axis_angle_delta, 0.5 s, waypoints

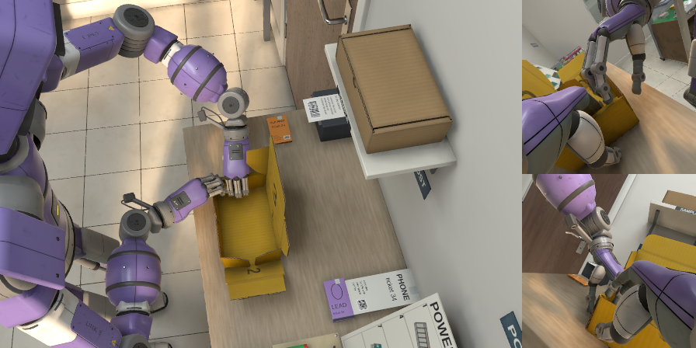R 351 83 54, 51 35 -79, 76 24 60, 40, tips 16 22 124, 22 82 126, 4 72 125, -12 72 121. L 415 107 18, -1 -13 -99, 12 98 -13, 29, tips 15 -25 124, 21 -69 125, 4 -69 125, -12 -69 121. Base. Camera 392 -522 1214, 7 47 -88, 98 -18 -2

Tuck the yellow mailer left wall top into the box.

right position: 0.3 -0.2 -3.3; rotation: -0.60 0.79 -0.12 1.9; gripper: 3.1; thumb: 0.0 0.0 -0.1; index: -0.2 -2.3 -0.2; ring: -0.1 0.0 0.1
left position: 0.2 0.1 -0.1; rotation: -0.08 -0.98 -0.16 0.1; gripper: 2.8; thumb: 0.1 -0.1 0.1; index: 0.0 0.0 0.1; middle: -0.1 0.0 0.0; ring: 0.0 0.0 0.0
base: 0.0 0.0 0.0
